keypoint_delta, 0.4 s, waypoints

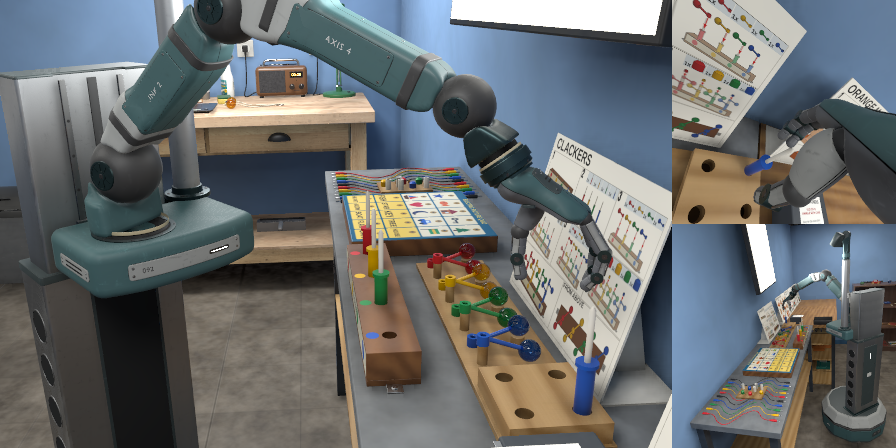R 264 334 775, 1 100 -4, 90 -3 -43, 64, tips 15 7 124, 24 86 125, 6 86 125. Base. Camera 541, -1 32 95, 100 2 0

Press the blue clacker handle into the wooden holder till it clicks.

R535501450500499513494503502t500500500i500501500m500501500 B500500500
